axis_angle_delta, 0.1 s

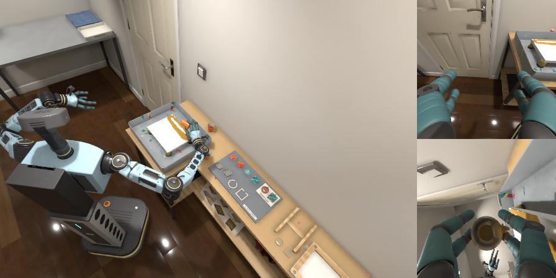R 465 -508 142, 88 47 2, -9 21 -97, 38, tips 19 -27 131, 19 27 131, -19 27 131, -19 -27 131. L 508 137 197, 64 -57 -52, -67 -74 0, 100, tips 19 58 131, 19 -58 131, -19 -58 131, -19 58 131. Base. Camera -420 -643 1174, 61 0 -79, 11 -99 8

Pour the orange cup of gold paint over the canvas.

right position: -1.5 -1.5 0.0; rotation: 0.91 -0.41 0.01 2.3; gripper: 3.8; thumb: 0.0 0.0 0.0; index: 0.0 0.0 0.0; middle: 0.0 -1.2 -0.3; ring: 0.0 1.3 -0.3
left position: 0.0 0.0 0.0; gripper: 10.0; index: 0.0 0.0 0.0; middle: 0.0 0.0 0.0; ring: 0.0 0.0 0.0
base: 0.0 0.0 0.0
